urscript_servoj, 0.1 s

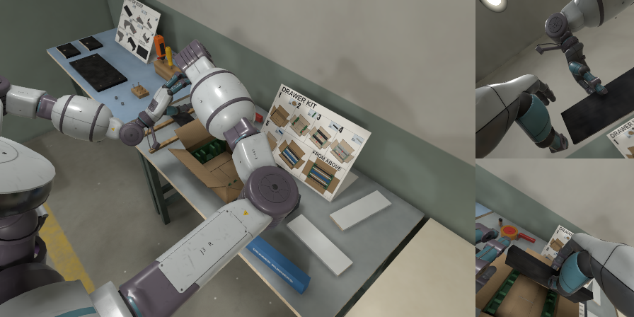R joints 112 1 -72 81 49 -97 74, 770 255 337, -2 5 -100, 100 -3 -2, 10, tips 21 42 153, 29 72 154, 6 73 154. L joints 116 80 -117 120 -67 -64 136, 732 389 336, 99 -3 -13, -13 7 -99, 89, tips 21 -3 153, 30 -112 155, 6 -113 154. Torso joints 463. Base. Camera 204 -479 1009, 46 53 -71, 75 -66 0
servoj([1.9511, 0.0124, -1.2560, 1.4195, 0.8541, -1.6869, 1.2943]) # right
rq_move(233) # right
set_thumb([0.021, 0.042, 0.153]) # right
set_index([0.029, 0.072, 0.154]) # right
set_middle([0.006, 0.073, 0.154]) # right
servoj([2.0160, 1.3948, -2.0443, 2.1016, -1.1645, -1.1151, 2.3675]) # left
rq_move(65) # left
set_thumb([0.021, -0.003, 0.153]) # left
set_index([0.030, -0.112, 0.155]) # left
set_middle([0.006, -0.113, 0.154]) # left
set_torso([0.463])
set_base([0.000, 0.000, 0.0000])

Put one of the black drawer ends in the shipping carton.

servoj([1.9518, 0.0095, -1.2565, 1.4141, 0.8542, -1.6863, 1.2924]) # right
rq_move(255) # right
set_thumb([0.024, 0.066, 0.144]) # right
set_index([0.029, 0.057, 0.148]) # right
set_middle([0.007, 0.064, 0.150]) # right
servoj([2.0482, 1.4583, -2.0230, 2.0960, -1.0390, -0.9074, 2.3439]) # left
set_thumb([0.022, -0.003, 0.153]) # left
set_middle([0.006, -0.112, 0.154]) # left
set_base([0.000, 0.000, -0.0001])
